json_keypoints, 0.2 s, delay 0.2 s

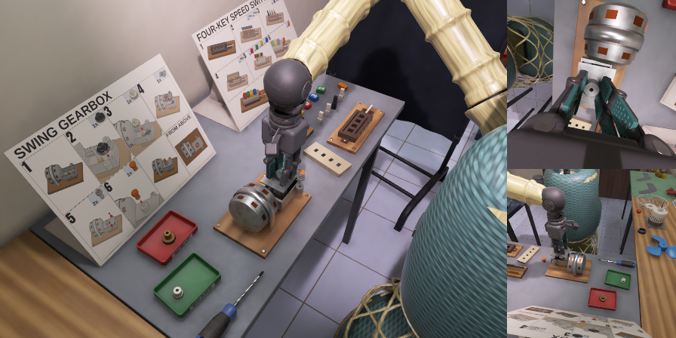R 500 105 124, 0 -1 -100, 100 -6 0, 24. Camera 190 639 761, 41 -56 -72, -81 -59 0
{"arm": {"points": [500.0, 105.8, 244.1, 477.5, 106.2, 124.2, 521.8, 103.6, 124.1]}}

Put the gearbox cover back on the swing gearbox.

{"arm": {"points": [500.1, 105.3, 228.8, 482.1, 105.7, 108.8, 517.7, 103.6, 108.8]}}
